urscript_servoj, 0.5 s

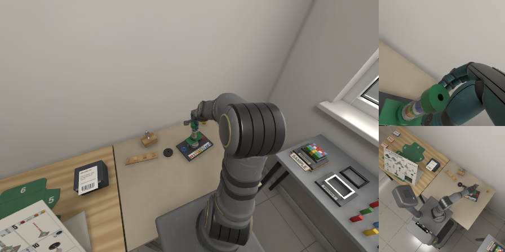R joints 34 10 17 123 12 10 -18, 484 -111 183, 3 2 -100, 98 -22 2, 49, tips 12 8 105, 17 70 105, 3 70 106. Torso joints 578. Base. Camera 12 127 749, 62 -27 -74, -40 -92 0
servoj([0.5985, 0.1753, 0.2906, 2.1395, 0.2165, 0.1755, -0.3055])
rq_move(100)
set_thumb([0.012, 0.008, 0.105])
set_index([0.017, 0.070, 0.105])
set_middle([0.003, 0.070, 0.106])
set_torso([0.578])
set_base([0.000, 0.000, 0.0000])

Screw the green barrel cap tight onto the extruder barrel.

servoj([1.0869, 0.4571, 0.6895, 1.8564, 0.5212, 0.6786, -1.4593])
rq_move(99)
